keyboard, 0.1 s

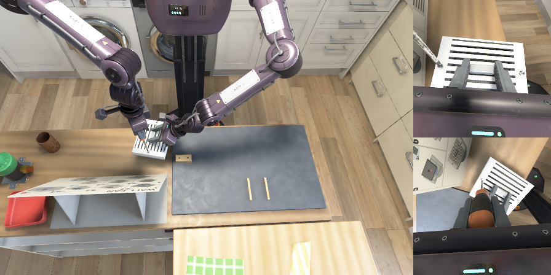R -191 754 440, 0 100 0, -45 0 89, 29. L -175 897 507, -76 64 12, 15 0 99, 39. Base. Camera 1000, 4 87 49, 100 -4 0

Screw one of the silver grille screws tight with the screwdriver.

R> q12 x29 L> x10
